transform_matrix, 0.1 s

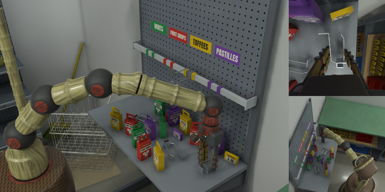R 807 -39 39, 2 0 -100, 56 -83 1, 46. Base. Camera 604 -994 924, -4 86 -51, 100 3 -4
matrix: 0.829 0.559 0.018 0.807 0.559 -0.829 -0.005 -0.039 0.012 0.014 -1.000 0.039; gripper: 0.046
base: 0.000 0.000 0.000

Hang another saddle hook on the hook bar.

matrix: 0.717 0.696 0.024 0.808 0.696 -0.718 -0.007 -0.040 0.012 0.022 -1.000 0.041; gripper: 0.037
